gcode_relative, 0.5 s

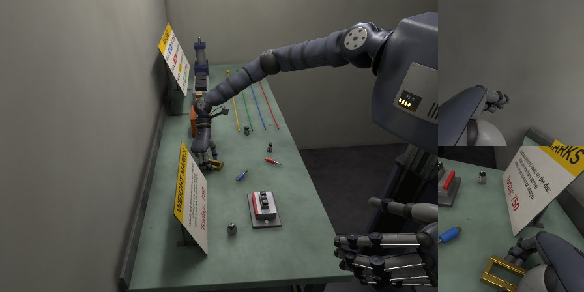R 464 -464 18, -20 28 -94, 80 59 0, 35, tips 15 25 124, 23 75 125, 6 75 125, -10 41 57, -21 41 52. L 541 156 389, 29 -85 -44, -96 -26 -12, 96, tips 15 12 123, 21 -106 124, 4 -106 125, -13 -107 122, -28 -104 102. Base. Camera 823 274 714, -37 -71 -60, -87 50 -4

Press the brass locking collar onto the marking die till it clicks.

T1 G91 G1 X-5.3 Y45.7 Z61.2 A-0.2 B0.1 C-12.6 S20.1
T1 M100 (thumb) 0.7 1.0 -0.1
T1 M100 (ring) -0.5 1.8 -2.0
T2 G91 G1 X0.0 Y-0.3 Z0.0
